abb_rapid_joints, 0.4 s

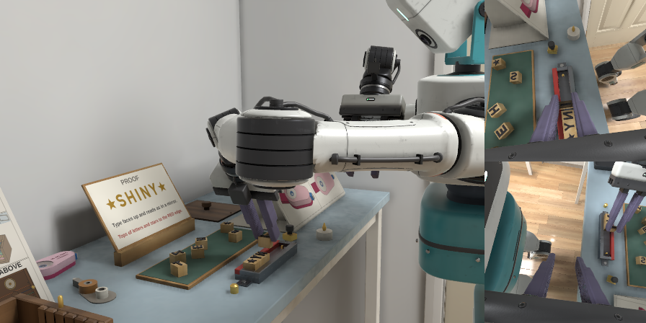R joints 79 41 -46 141 -74 90 16, 260 -48 179, 4 50 -87, 100 -8 0, 40. L joints 96 51 -97 109 -66 63 -42, 422 90 71, -5 -52 -86, -100 9 0, 25. Torso joints 300. Base. Camera 66 996 391, 40 -90 -18, -91 -40 -3
T_ROB_R: MoveAbsJ [78.8,40.6,-46.1,141.1,-74.2,90.2,16.0], vmax, fine, tool0;
T_ROB_R: g_MoveTo 39.9;
T_ROB_L: MoveAbsJ [96.5,50.6,-96.6,109.4,-66.2,62.8,-41.8], vmax, fine, tool0;
T_ROB_L: g_MoveTo 24.9;
Set_torso [300.1];
Set_base [0.0,0.0,0.0];

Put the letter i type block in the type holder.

T_ROB_L: MoveAbsJ [94.6,50.9,-97.7,110.2,-68.9,60.6,-41.4], vmax, fine, tool0;
T_ROB_L: g_MoveTo 0.0;
